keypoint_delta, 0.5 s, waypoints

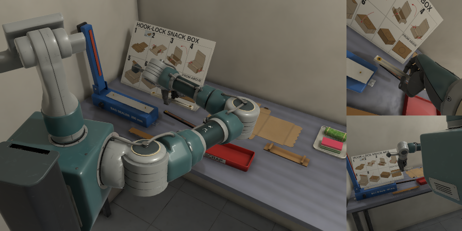R -12 743 1011, 3 100 1, 57 -3 82, 2, tips 18 33 106, 19 58 108, 6 43 66, -9 40 59, -20 39 55. Camera 860, -1 63 78, 100 1 0

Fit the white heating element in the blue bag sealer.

R334507569504500505499500498t500509496i501490495m500500500r500500500l500501500
